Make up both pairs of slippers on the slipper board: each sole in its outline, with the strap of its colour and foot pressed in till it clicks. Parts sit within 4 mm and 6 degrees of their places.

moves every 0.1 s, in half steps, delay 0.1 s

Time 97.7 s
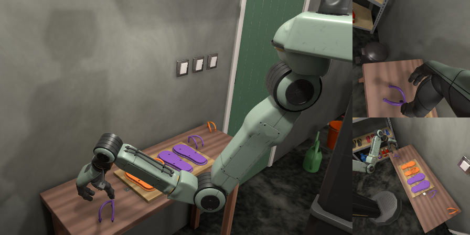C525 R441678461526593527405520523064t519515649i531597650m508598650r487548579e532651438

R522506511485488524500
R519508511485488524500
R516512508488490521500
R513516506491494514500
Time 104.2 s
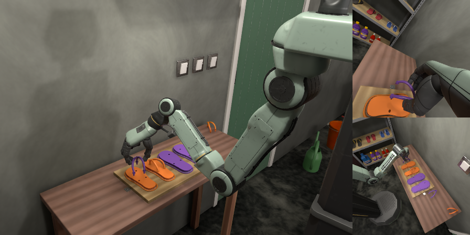C525 R469670511496599514404500473039t520525648i530587650m508579650r486552567e551654462

R564498582500478497500
R567498579500478497500
R568496578501480498500
R571498574501482498500
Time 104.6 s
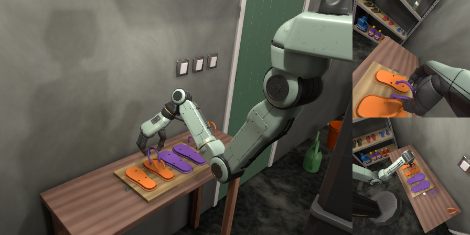C525 R483669529494599513410500457039t520525648i530587650m508579650r486552567e552650474

R574500574503482497500
R572508570501486498500
R567518563500492497500
R544536541500496497500
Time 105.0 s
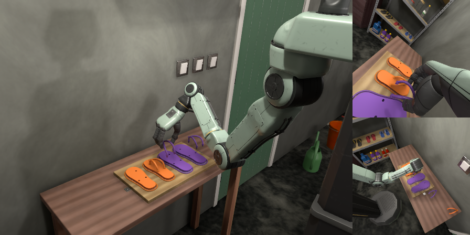C525 R499670546492599513416501446039t520525648i530587650m508579650r486552567e556645486

R519546518
R505538504
R500520500
R498508499
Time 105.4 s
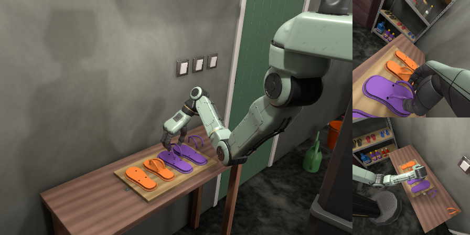C525 R505678551493599512417501444039t520525648i530587650m508579650r486552567e559645488

hold
hold
hold
hold
R500508500
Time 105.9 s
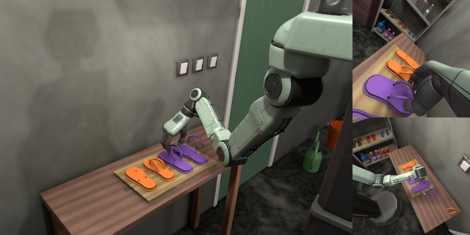C525 R505679551493599512417501444039t520525648i530587650m508579650r486552567e559645488

R500514500502500501500
R500514500
R500512500
R501512498
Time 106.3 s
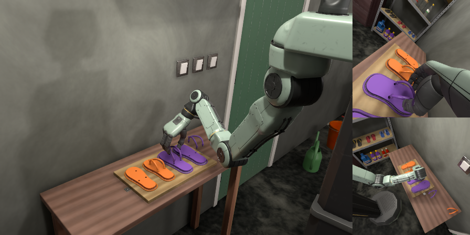C525 R505681552493599513417501444039t520525648i530587650m508579650r486552567e559645487

R501512498
R500512500
R500512500t500518497i500492499
R500508500
